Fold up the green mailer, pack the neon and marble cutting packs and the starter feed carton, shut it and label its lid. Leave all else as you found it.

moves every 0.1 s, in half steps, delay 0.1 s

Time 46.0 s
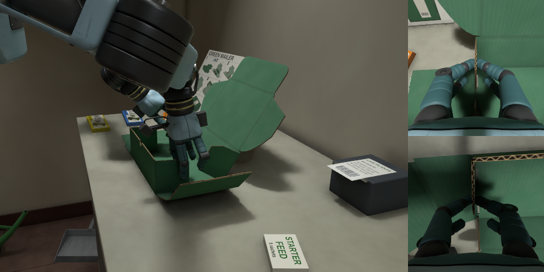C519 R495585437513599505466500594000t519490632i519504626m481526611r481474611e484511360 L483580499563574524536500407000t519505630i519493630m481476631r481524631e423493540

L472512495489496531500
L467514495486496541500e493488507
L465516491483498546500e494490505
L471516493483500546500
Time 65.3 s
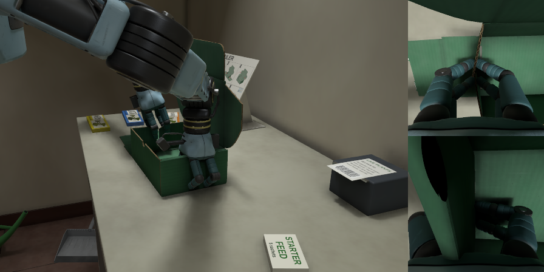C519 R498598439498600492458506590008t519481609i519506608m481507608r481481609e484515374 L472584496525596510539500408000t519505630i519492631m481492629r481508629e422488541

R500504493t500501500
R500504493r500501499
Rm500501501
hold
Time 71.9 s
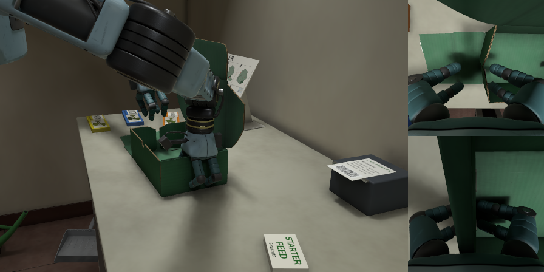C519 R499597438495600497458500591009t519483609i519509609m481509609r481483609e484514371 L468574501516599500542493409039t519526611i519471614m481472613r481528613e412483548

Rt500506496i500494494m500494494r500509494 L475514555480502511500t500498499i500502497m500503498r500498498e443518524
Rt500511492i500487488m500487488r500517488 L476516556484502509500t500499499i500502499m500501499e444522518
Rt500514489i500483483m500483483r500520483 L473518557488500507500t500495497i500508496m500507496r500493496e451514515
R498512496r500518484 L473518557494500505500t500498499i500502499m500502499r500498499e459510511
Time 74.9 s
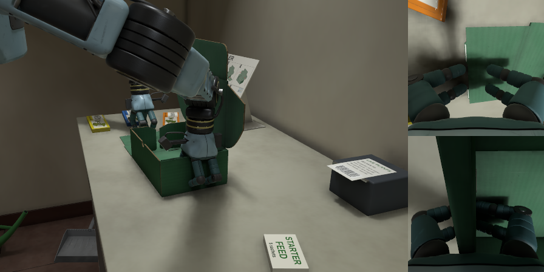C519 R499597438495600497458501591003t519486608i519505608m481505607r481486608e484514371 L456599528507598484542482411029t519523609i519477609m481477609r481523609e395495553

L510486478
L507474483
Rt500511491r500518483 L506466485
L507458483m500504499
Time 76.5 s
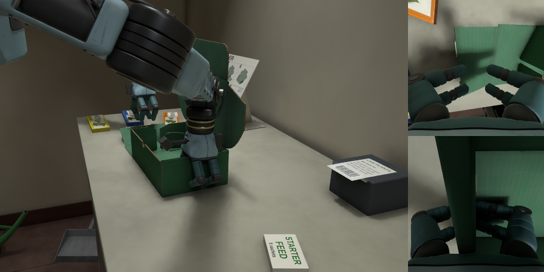C519 R499597438495600497458501591003t519486608i519505607m481505607r481486608e485514370 L458588525508598481541479411027t519523609i519480608m481480608r481523609e393491554

L510552475492500494500i500498501m500498501
L525512445490500493500
L532476432487500494500m500499500
L531450429488500492500
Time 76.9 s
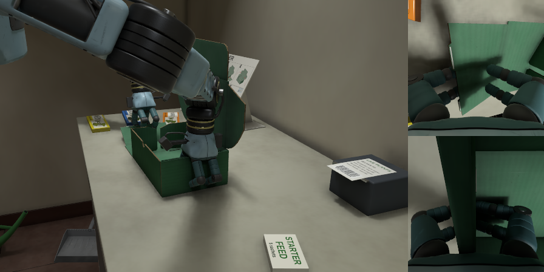C519 R499597438495600497458501591003t519486608i519505607m481505607r481486608e484514370 L459595521511596476541473413029t519523609i519478609m481478609r481523609e395495553

L530436431492500490500e509476501
L529430433502500487500e509474501
L530430431510500482500
L534432429516500480500
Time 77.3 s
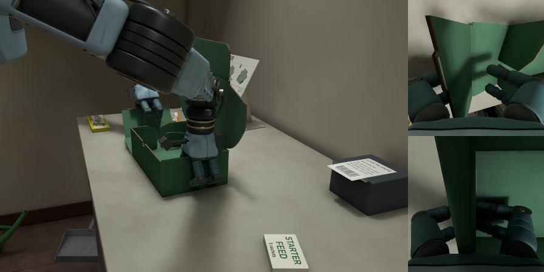C519 R499597438495600497458500591003t519486608i519505607m481505607r481486608e484514370 L464585510517595473539469413030t519523609i519476610m481476609r481523609e397492553

L536440423519498479500
L535452424518498484500
L531466434515498488500
L524480451511498495500m500502501
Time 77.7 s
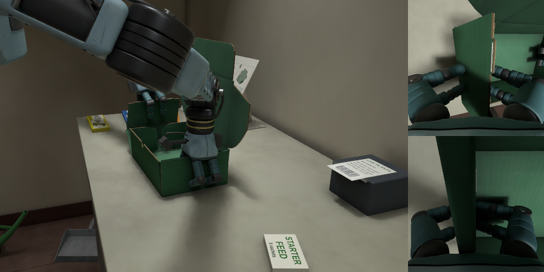C519 R499597438495600497458501591003t519486608i519505607m481505607r481486608e485514370 L470575499527595483536474411030t519523609i519477609m481476608r481523609e401490552

L516492470
hold
hold
Lm500500502
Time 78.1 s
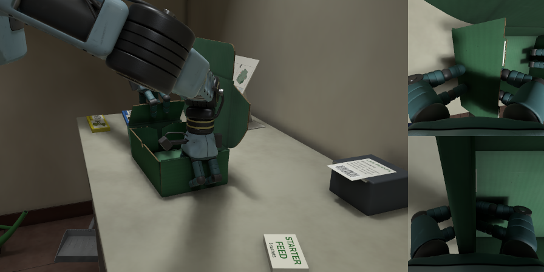C519 R499597438495600497458501591003t519486608i519505607m481505607r481486608e485514371 L472573494528595487536477410030t519523609i519477609m481478608r481523609e407489550

L500504500
Lm500499503
L499504502t500504502i500496502m500494505r500503502
L493508517498500499500t500516512i500483514m500478518r500517515
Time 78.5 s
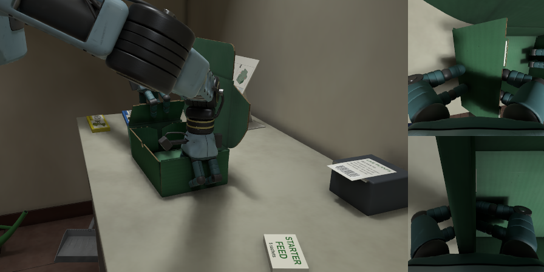C519 R499597438495600497458501591003t519486608i519505607m481505607r481486608e484514370 L472573494528595487536477410030t519523610i519477609m481478608r481523609e407489550

L484512535496500502500t500519519i500481520m500472523r500519520
L471516560493500507500m500477518
L462518581491500513500i500492509m500492508e443494517
L458510594493500517500m500502500
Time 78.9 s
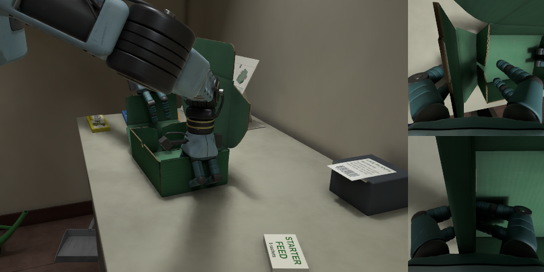C519 R499597438495600497458501591003t519486608i519505607m481505607r481486608e485514370 L469575500526595484537475410068t519542628i519458628m481451631r481542628e402489552

L454494599496500517500i500499501m500506498r500501501
L451474600500500507500i500501500
L453460598504500498500i500501499
L456454593507500490500m500501499
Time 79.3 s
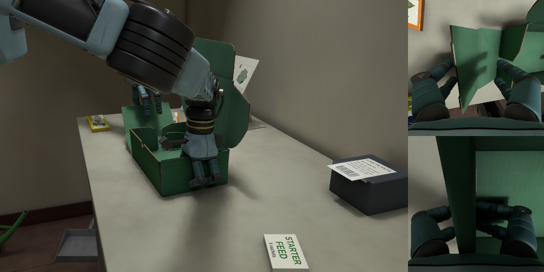C519 R499597438495600497458501591003t519486608i519505607m481505607r481486608e484514370 L462573517520596482538475411070t519543629i519457630m481456630r481543629e390488554

L458454587507500486500
L465462573506500487500
L473470554507500490500
L485482533
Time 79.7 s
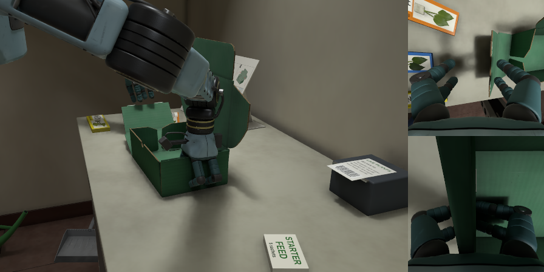C519 R499597438495600497458501591003t519486608i519505607m481505607r481486608e484514370 L455566531527595485537476410069t519543629i519457629m481457629r481543629e371487554

hold
hold
hold
hold
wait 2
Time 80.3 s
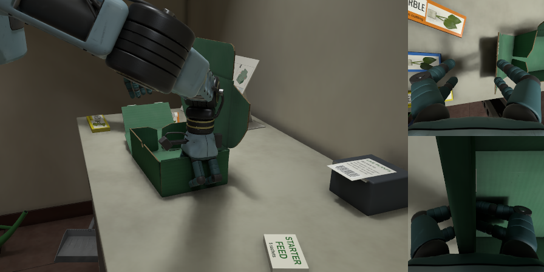C519 R499597438495600497458501591003t519486608i519505607m481505607r481486608e484514371 L453565534529595487536477410069t519543629i519457629m481457629r481543629e366488553

L502500497
L504500498
hold
hold
hold
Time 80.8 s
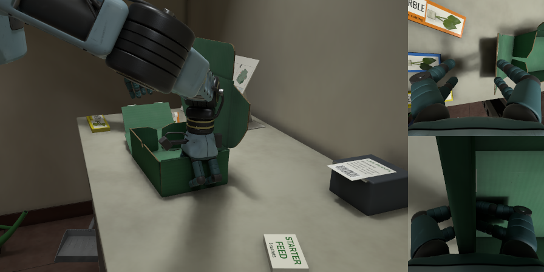C519 R499597438495600497458501591003t519486608i519505607m481505607r481486608e484514371 L454565534529595487536477410069t519543629i519457629m481457629r481543629e367487553

L500520500
L499544502
L501574503
L504588498
L515560471
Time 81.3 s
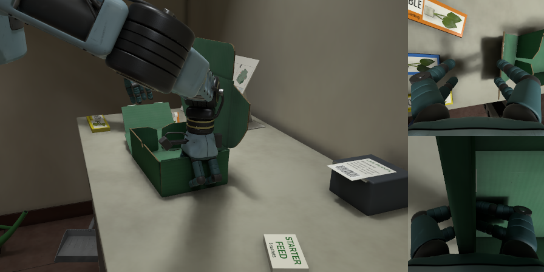C519 R499597438495600497458501591003t519486608i519505607m481505607r481486608e484514371 L454571535528595487536477410069t519543629i519457629m481457629r481543629e369488554

L527518443e552500506
L535482424e550490505
L537462417
L537460414
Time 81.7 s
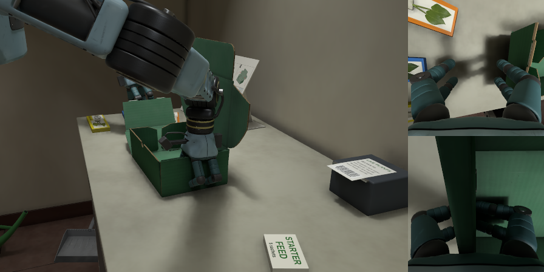C519 R499597438495600497458501591003t519486608i519505607m481505607r481486608e484514371 L458577528529595487536477410069t519543629i519457629m481457629r481543629e378489555

L538464412
L541472412
L540484409
L541498407
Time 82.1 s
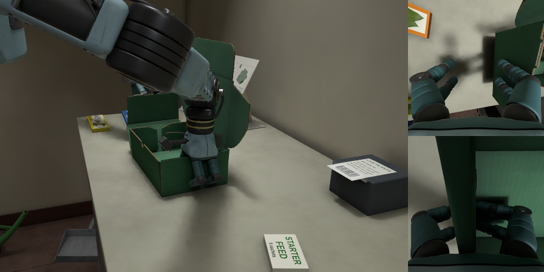C519 R499597438495600497458501591003t519486608i519505607m481505607r481486608e484514371 L464571514528595487536477410069t519543629i519457629m481457629r481543629e388487555

L540512406e595506478
L540524409e597508471
L538532415r500502500
L534532422r500508500
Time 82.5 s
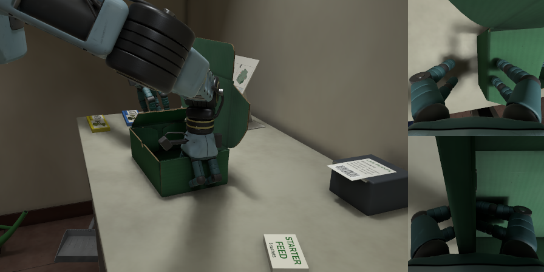C519 R499597438495600497458501591003t519486608i519505607m481505607r481486608e484514371 L471572499528595487536477410069t519543629i519457629m481457629r481537629e403488551

L529528435r500508500
L518516459
L509508480
Lr500502501
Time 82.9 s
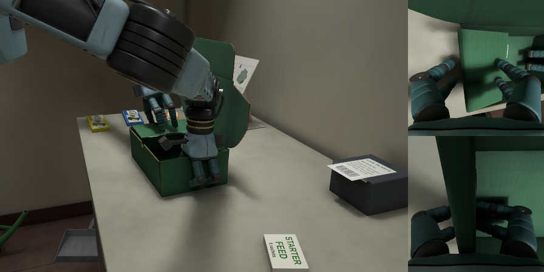C519 R499597438495600497458501591003t519486608i519505607m481505607r481486608e484514371 L476576488528595487536477410069t519543629i519457629m481457629r481545629e415491546

Lr500501501
Lr500500501
Lr500499500
L498510499502500501500t500495491i500505491m500505491r500493492
L496524499506498502500r500492491
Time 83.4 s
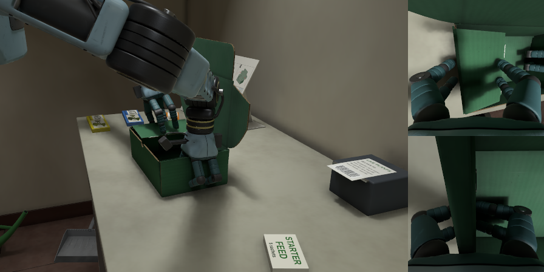C519 R499597438495600497458501591003t519486608i519505607m481505607r481486608e484514371 L476576487529595487536476410069t519542629i519457629m481457629r481546629e415491546

L494534498509498504500t500495491i500505491m500505491r500492491
L494534501511498505500t500494493i500506493m500506493r500491493
L498532503511498505500t500493494i500507494m500507494r500491494
L499532504509498504500t500493494i500499501m500499501r500491494
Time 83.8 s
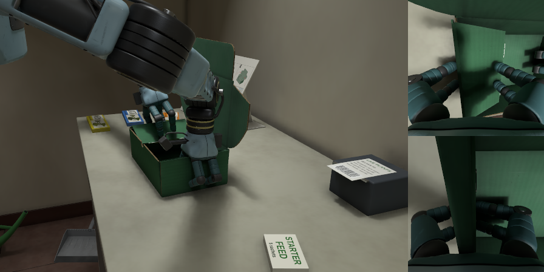C519 R499597438495600497458501591003t519486608i519505607m481505607r481486608e484514371 L476581487527596491538481409053t519534617i519464618m481464618r481538619e418493544

L501532506509498504500t500495496r500501501
L501528506509498504500t500496497
L501526506509498504500t500497497
L498526506508498503500
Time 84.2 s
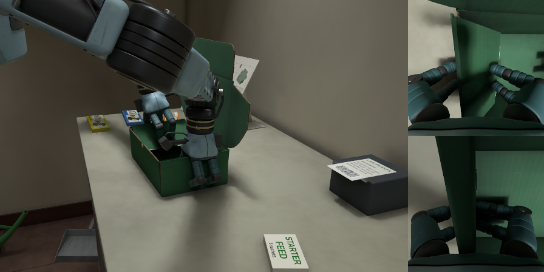C519 R499597438495600497458501591003t519486608i519505607m481505607r481486608e484514371 L476586488524597497539487409048t519527612i519462620m481462620r481536618e420495542

L497524508506498502500t500497498
L497524508t500496499
L497522508504500501500t500496499
L497520508t500498499i500507499m500507499r500492499
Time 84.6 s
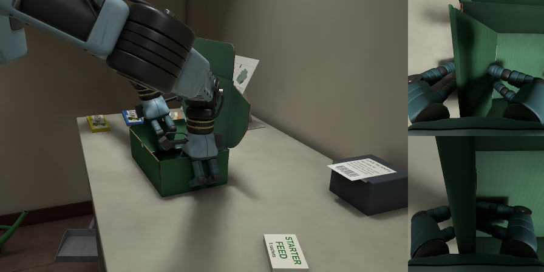C519 R499597438495600497458501591003t519486608i519505607m481505607r481486608e485514371 L475590489523597500540490409045t519523609i519462620m481462620r481537619e422497541

L496514509503500502500t500499499m500508499
L495510511503498502500t500499499i500508497m500508497r500492497
L495506511505498503500e504496498
L494504513508498503500t500498500m500503498r500496498e508492496
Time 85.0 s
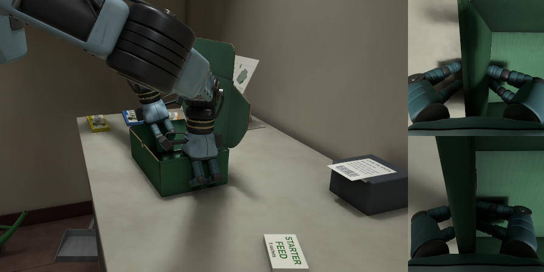C519 R499597438495600497458501591003t519486608i519505608m481505607r481486608e484514371 L475593491522598502541493409036t519522608i519469618m481470618r481530617e422498540

L495502511509498504500t500497499i500503498m500503498r500496498
L496502509509498504500i500504498m500504498r500496498
L498502506509498504500t500496498i500505497m500505497r500495497
Lt500496498i500505497m500505497r500495497
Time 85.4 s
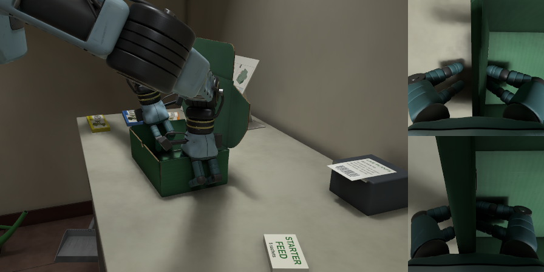C519 R499597438495600497458501591003t519486608i519505608m481505607r481486608e484514371 L474593493520598507542498409032t519521608i519473616m481473616r481526615e424497539

L499500502t500495498i500505497m500505497r500495496
Lt500495498i500505497m500505497r500495496
Lt500495498i500505497m500505497r500494496
Lt500488497i500508491m500508491r500491492
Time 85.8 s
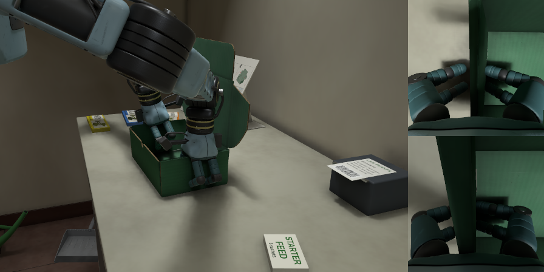C519 R499597438495600497458501591003t519486608i519505608m481505607r481486608e484514371 L474593493519598509542501409023t519518607i519479612m481479613r481522612e425497538

Lt500487496i500508491m500507491
Lt500488496m500506493r500493494
Lt500489495i500504496r500496498
L495498504i500504498m500504498r500498501
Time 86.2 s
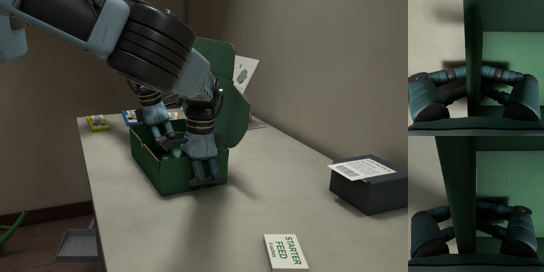C519 R499597438495600497458500591003t519486607i519505608m481505607r481486608e484514371 L474593492519598509541501409010t519512607i519486605m481485605r481514605e425497538

L493498503t500490494m500504497
L493498503i500505497m500505497
Lt500490493i500506496m500505496r500499501
Lt500490492m500506496
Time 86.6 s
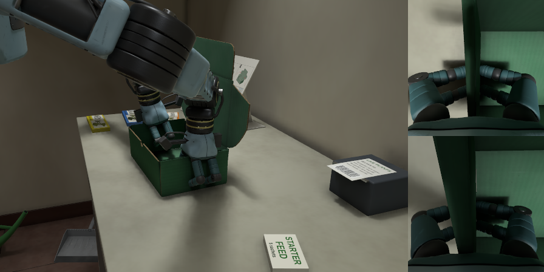C519 R498597439495600497458500591003t519486608i519505608m481505608r481486608e484514371 L474593492519598509541501409008t519510608i519486605m481486605r481513606e425497538

L498498503i500507495r500498501
Lt500490491m500506495
hold
Lt500489490i500507494m500507495r500498500
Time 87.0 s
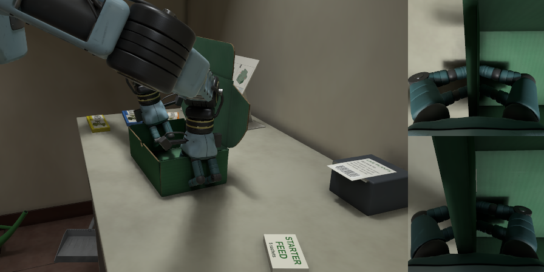C519 R498597439495600498458500591003t519486608i519505608m481505608r481486608e484514371 L473593492519598509541501409006t519509607i519487604m481487604r481512608e425497538

Ri500485484m500485484r500518484 L499498502
Lt500489490i500508494m500507495
hold
Lt500488489i500509494m500508494r500498500
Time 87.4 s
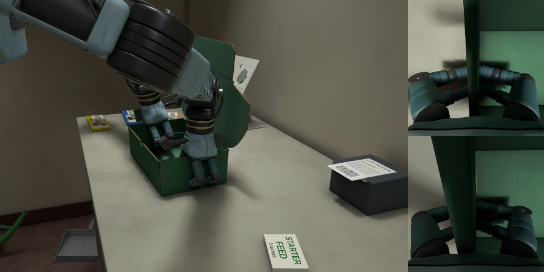C519 R498597439495600498458500591003t519486608i519505607m481505608r481486608e484514371 L473593492519598509541501409005t519509607i519487603m481488604r481511608e425497538

hold
Lt500488488i500509493m500508493r500497500
hold
Lt500488487i500510492m500509493
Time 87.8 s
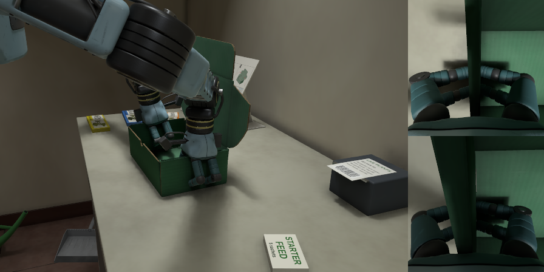C519 R498597439495600498458500591003t519486608i519505607m481505608r481486608e484514371 L473593493519598509541501409003t519508606i519488603m481489603r481510608e425497538

hold
hold
hold
Rt500509493i500488488m500488488r500514488 L498500496498496499500t500490489i500505496m500505497r500502501
Rt500508495i500490491m500490491r500512491 L497504493497496498500t500491491i500503498m500502499r500503501
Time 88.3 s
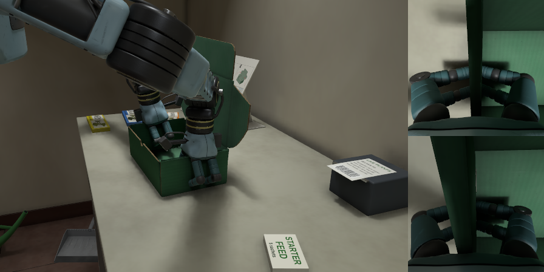C519 R498597439495600498458500591003t519486608i519505607m481505608r481486608e484514371 L473593493518598509541501409003t519508606i519489603m481489603r481510608e425497538

Rt500506495i500492492m500492492r500510492 L497508493t500492492i500501499m500501500r500504501
Rt500505496i500493494m500493493r500509494 L498512496t500494495i500500502m500499502r500499495
Ri500494494m500494494r500508494 L499516497t500495496i500500501m500498502r500499495
Rt500505497i500495495m500494495r500507495 L501516498i500499501r500500496
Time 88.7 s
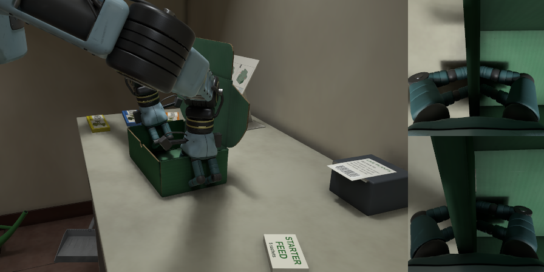C519 R499597438495600497457501590004t519485608i519505608m481506608r481486608e484514371 L473594492519598508542499409004t519507606i519487604m481487604r481512606e424498538

Rt500504497m500495495 L501518498t500496498m500499501r500502500
Rt500504498i500495496m500495496 L500522500t500497498i500500501
Rr500506496 L500522500t500499501i500500501r500502501
Ri500496496 L499522502t500496501i500502501m500502500r500499501
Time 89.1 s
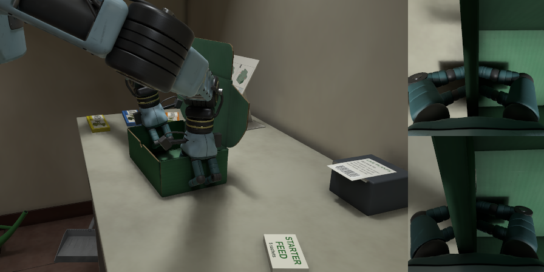C519 R498597438495600497457501590004t519485608i519506608m481506608r481486608e484514371 L473595492519598507542498409005t519507605i519485605m481485605r481513605e424499538

Rm500495496 Lr500499500
hold
Lr500499500
hold
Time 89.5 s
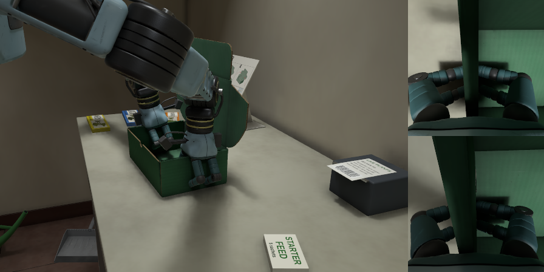C519 R499597438495600497457501590005t519485608i519506608m481506608r481485608e484514371 L473595492519598507542499409005t519506607i519485606m481485606r481512605e425499538

hold
Rt500507495i500491492m500491492r500511492 Lt500498500i500501500m500501500
Rt500511491i500485486m500485486r500517486 Lt500500499i500500499m500500499
Rt500512490i500484484m500484484r500518484 Lt500502500i500498500m500498500r500503500
Lt500504500i500496500m500496500r500505500
Ri500485485 Lt500513501i500492503m500492503r500508502
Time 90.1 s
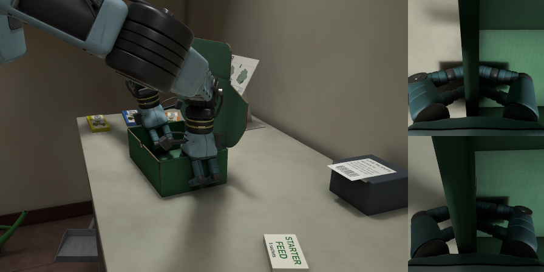C519 R498597438496600497457501590003t519486607i519505607m481505607r481486608e484514371 L473596492518598507542499409007t519507607i519484605m481485606r481512605e425499538

Lt500515501r500506502
Lt500510501i500497502m500497502r500504502
Lt500503501i500501501m500501501r500502502
Lm500501501r500502502
